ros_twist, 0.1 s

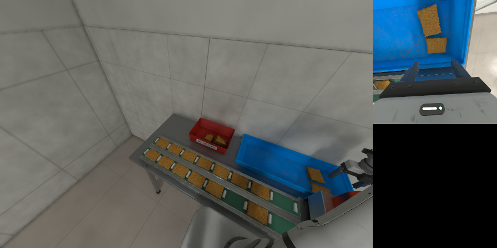R 590 -357 171, -1 0 -100, -1 -100 0, 82. Base. Head 29 44. Camera -4 190 792, 63 36 -69, 49 -87 0

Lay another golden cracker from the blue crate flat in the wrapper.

twist: {linear: {x: 0.003, y: 0.006, z: -0.169}, angular: {x: 0.00, y: 0.00, z: 0.00}}
gripper: {position: 0.082}
cmd_vel: {linear: {x: 0.000, y: 0.000}, angular: {z: 0.00}}
head: {pan: 0.00, tilt: 0.00}
